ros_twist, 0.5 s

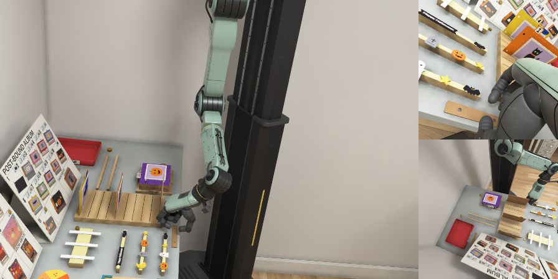R 275 144 25, 0 0 -100, 71 -70 0, 14, tips 22 33 129, 23 79 131, 8 53 90, -13 49 80. Base. Camera 970 1265 1071, -51 -73 -46, -85 52 12

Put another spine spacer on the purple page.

twist: {linear: {x: 0.004, y: 0.006, z: -0.049}, angular: {x: 0.00, y: 0.00, z: 0.01}}
gripper: {position: 0.014}
thumb: {thumb_x: 0.000, thumb_y: 0.000, thumb_z: 0.000}
index: {index_x: 0.000, index_y: 0.000, index_z: 0.000}
middle: {middle_x: 0.000, middle_y: 0.000, middle_z: 0.000}
ring: {ring_x: 0.000, ring_y: 0.000, ring_z: 0.000}
cmd_vel: {linear: {x: 0.000, y: 0.000}, angular: {z: 0.000}}
